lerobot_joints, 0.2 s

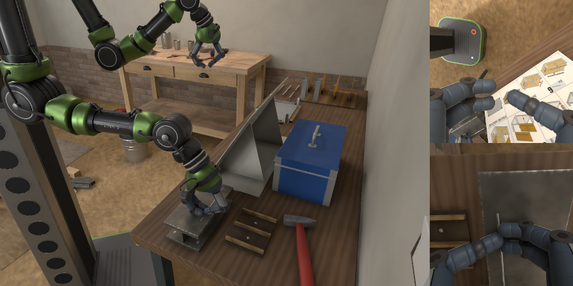R joints 28 -12 99 -10 -47 -164, 400 -405 59, 0 0 -100, -77 63 -1, 0, tips 0 -7 128, 12 5 130, -12 5 130. L joints -22 15 114 -15 -96 -160, 524 65 313, -9 0 -100, 99 6 -9, 12, tips 0 15 129, 12 -14 131, -12 -14 131. Torso joints 822. Base. Camera 302 -892 551, 22 84 -50, 97 -26 -2
{"right_j1.pos": 27.7, "right_j2.pos": -12.1, "right_j3.pos": 98.8, "right_j4.pos": -10.2, "right_j5.pos": -47.4, "right_j6.pos": -164.2, "right_grip.pos": 0, "right_thumb_x.pos": 0.0, "right_thumb_y.pos": -6.6, "right_thumb_z.pos": 127.8, "right_index_x.pos": 11.5, "right_index_y.pos": 5.3, "right_index_z.pos": 130.2, "right_middle_x.pos": -11.5, "right_middle_y.pos": 5.2, "right_middle_z.pos": 130.2, "left_j1.pos": -22.3, "left_j2.pos": 14.5, "left_j3.pos": 113.5, "left_j4.pos": -14.9, "left_j5.pos": -95.6, "left_j6.pos": -160.0, "left_grip.pos": 10, "left_thumb_x.pos": 0.0, "left_thumb_y.pos": 15.3, "left_thumb_z.pos": 129.3, "left_index_x.pos": 11.5, "left_index_y.pos": -14.4, "left_index_z.pos": 130.8, "left_middle_x.pos": -11.5, "left_middle_y.pos": -14.2, "left_middle_z.pos": 130.6, "t1.pos": 821.8, "forward.pos": 0.0, "left.pos": 0.0, "turn_left.pos": 0.0}

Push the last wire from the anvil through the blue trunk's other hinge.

{"right_j1.pos": 27.7, "right_j2.pos": -12.0, "right_j3.pos": 98.1, "right_j4.pos": -10.2, "right_j5.pos": -47.1, "right_j6.pos": -164.2, "right_grip.pos": 0, "right_thumb_x.pos": 0.0, "right_thumb_y.pos": -2.7, "right_thumb_z.pos": 124.8, "right_index_x.pos": 11.5, "right_index_y.pos": 0.8, "right_index_z.pos": 127.8, "right_middle_x.pos": -11.5, "right_middle_y.pos": 0.8, "right_middle_z.pos": 127.7, "left_j1.pos": -22.3, "left_j2.pos": 14.6, "left_j3.pos": 113.4, "left_j4.pos": -14.9, "left_j5.pos": -95.7, "left_j6.pos": -160.0, "left_grip.pos": 10, "left_thumb_x.pos": 0.0, "left_thumb_y.pos": 15.5, "left_thumb_z.pos": 129.4, "left_index_x.pos": 11.5, "left_index_y.pos": -14.7, "left_index_z.pos": 130.8, "left_middle_x.pos": -11.5, "left_middle_y.pos": -14.1, "left_middle_z.pos": 130.6, "t1.pos": 821.4, "forward.pos": 0.0, "left.pos": 0.0, "turn_left.pos": 0.0}
